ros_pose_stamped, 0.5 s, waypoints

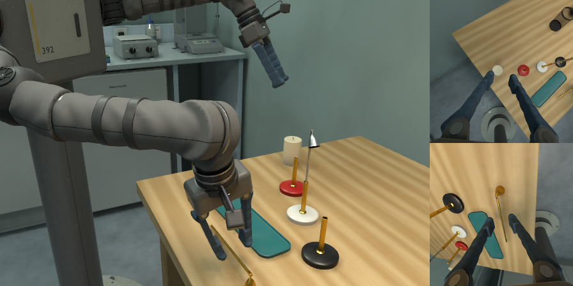R 722 -201 857, 4 28 -96, -59 -77 -25, 35. L 622 260 1046, 50 7 -86, 16 -99 1, 37. Camera 968 -692 1287, -46 80 -39, 87 50 0
right_pose: {position: {x: 0.7219, y: -0.2007, z: 0.8566}, orientation: {x: -0.940, y: 0.309, z: 0.023, w: 0.142}}
right_gripper: {position: 0.0353}
left_pose: {position: {x: 0.6222, y: 0.2604, z: 1.0463}, orientation: {x: -0.962, y: -0.078, z: -0.261, w: 0.014}}
left_gripper: {position: 0.0370}

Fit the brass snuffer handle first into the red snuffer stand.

right_pose: {position: {x: 0.7222, y: -0.1916, z: 0.8277}, orientation: {x: -0.940, y: 0.309, z: 0.023, w: 0.142}}
right_gripper: {position: 0.0226}
left_pose: {position: {x: 0.6221, y: 0.2602, z: 1.0464}, orientation: {x: -0.962, y: -0.078, z: -0.261, w: 0.013}}
